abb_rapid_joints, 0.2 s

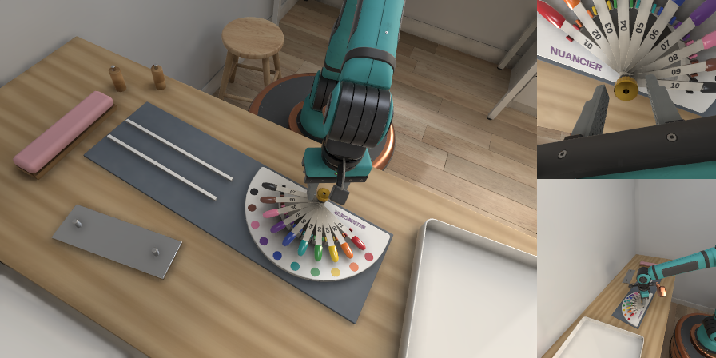R joints 2 -4 117 0 67 163, 588 -14 78, -1 0 -100, 27 -96 0, 44. Camera 959 -97 653, -55 -5 -84, -20 98 7
MoveAbsJ [1.5,-3.9,117.0,-0.1,67.2,163.0], vmax, fine, tool0;
g_MoveTo 44.5;

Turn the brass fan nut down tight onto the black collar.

MoveAbsJ [1.5,-4.0,116.7,-0.1,67.5,163.3], vmax, fine, tool0;
g_MoveTo 44.6;
